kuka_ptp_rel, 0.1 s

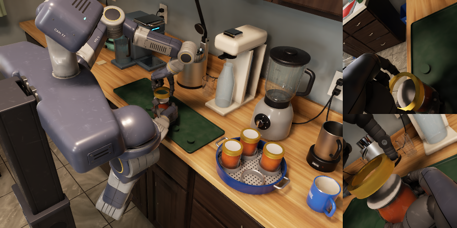R joints -91 22 63 89 8 -26 50, 481 192 69, 21 93 -31, 98 -22 0, 64, tips 16 8 124, 22 86 125, 4 87 125, -13 88 122, -27 83 109. L joints 17 110 -112 74 106 -111 163, 484 188 155, 0 -1 -100, 41 -91 1, 46, tips 15 -5 125, 15 -88 126, 6 -45 63, -10 -42 56, -22 -42 51. Torso joints 630. Base. Camera -192 -668 841, 52 61 -60, 77 -64 2

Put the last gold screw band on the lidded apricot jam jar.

R: GRIP(48.7)
L: PTP_REL {A1 -0.11, A2 -0.75, A3 -0.40, A4 0.24, A5 -0.55, A6 0.38, A7 0.51}
L: GRIP(31.2)
